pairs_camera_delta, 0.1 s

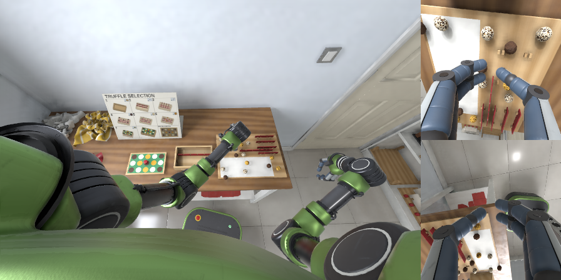R 536 158 763, 0 50 87, -6 87 -50, 13, tips 0 -16 145, 12 15 147, -12 15 147. L 126 35 914, 0 57 82, -3 -82 57, 14, tips 0 16 146, 12 -15 146, -12 -15 146. Base. Camera 1709, 0 -49 -87

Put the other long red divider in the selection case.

R: position x=+0 y=+0 z=+0 grip=+1 thumb thumb_x=+0 thumb_y=+0 thumb_z=+1 index index_x=+0 index_y=+0 index_z=+0 middle middle_x=+0 middle_y=+0 middle_z=+0 | L: position x=+70 y=-5 z=+2 rotation rx=-0.6 ry=+0.2 rz=-0.7 grip=+1 thumb thumb_x=+0 thumb_y=+0 thumb_z=+0 index index_x=+0 index_y=+0 index_z=+0 middle middle_x=+0 middle_y=+0 middle_z=+0 | base forward=+0 left=+0 turn_left=+0.0
